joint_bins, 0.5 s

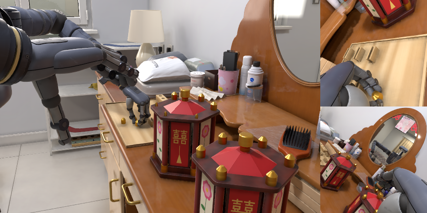R joints 77 109 -70 124 146 -42 -54, 401 -330 322, 33 37 -86, 58 64 50, 96, tips 15 -12 123, 21 106 124, 4 106 125, -13 107 122, -28 104 102. L joints 90 79 -121 109 77 -24 3, 464 349 26, -1 0 -100, -85 52 0, 11, tips 15 -33 125, 24 -59 126, 6 -60 126, -10 -40 66, -21 -39 59. Torso joints 651. Base. Camera 464 -749 462, 7 94 -32, 100 -7 1

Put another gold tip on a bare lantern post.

128 128 128 128 128 128 128 255 128 128 128 128 128 128 128 128 128 128 128 128 128 128 128 153 126 157 152 133 76 152 0 128 123 126 127 131 126 128 131 126 128 128 124 129 128 126 128 128 128 128
